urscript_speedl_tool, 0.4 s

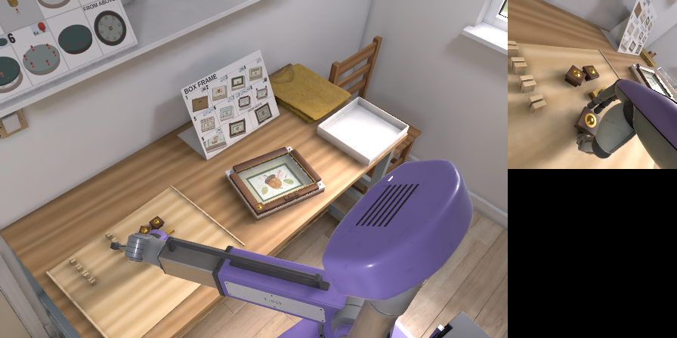R -239 1356 866, 0 100 0, 25 0 97, 46, tips 15 17 122, 23 78 123, 6 78 123, -8 31 78, -19 32 70. Base. Camera 1390, 5 73 68, 100 -6 0

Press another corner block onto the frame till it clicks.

speedl(in_tool([0.000, 0.000, 0.000, 0.00, 0.00, 0.00]), a=5)
rq_move(151)
set_thumb([0.000, 0.010, 0.000])
set_index([0.000, -0.013, 0.000])
set_middle([0.000, -0.010, -0.001])
set_ring([0.000, 0.000, 0.000])
set_little([0.000, 0.000, 0.000])
set_base([0.000, 0.000, 0.000])
